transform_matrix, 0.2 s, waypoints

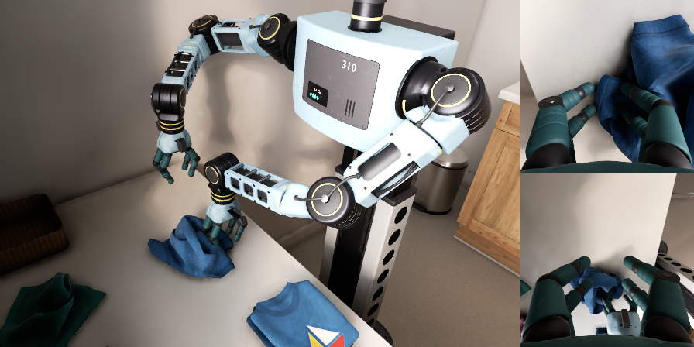R 354 -315 152, 0 0 -100, -100 1 0, 44, tips 19 -30 131, 19 30 131, -19 30 131, -19 -30 131. L 316 -144 20, 0 0 -100, 100 0 0, 35, tips 19 26 131, 19 -25 131, -19 -25 131, -19 25 131. Base. Camera 728 520 759, -51 -65 -56, -79 61 3
right matrix: -0.007 -1.000 0.001 0.354 -1.000 0.007 0.002 -0.315 -0.002 -0.001 -1.000 0.152; gripper: 0.044; thumb: 0.019 -0.030 0.131; index: 0.019 0.030 0.131; middle: -0.019 0.030 0.131; ring: -0.019 -0.030 0.131
left matrix: 0.001 1.000 0.000 0.316 1.000 -0.001 -0.003 -0.144 -0.003 0.000 -1.000 0.020; gripper: 0.035; thumb: 0.019 0.026 0.131; index: 0.019 -0.025 0.131; middle: -0.019 -0.025 0.131; ring: -0.019 0.025 0.131
base: 0.000 0.000 0.000

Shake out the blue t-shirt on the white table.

right thumb: 0.019 -0.029 0.131; index: 0.019 0.031 0.131; middle: -0.019 0.031 0.131
left matrix: 0.001 1.000 -0.002 0.316 1.000 -0.001 -0.003 -0.144 -0.003 -0.002 -1.000 0.015; index: 0.019 -0.026 0.131; middle: -0.019 -0.026 0.131; ring: -0.019 0.026 0.131
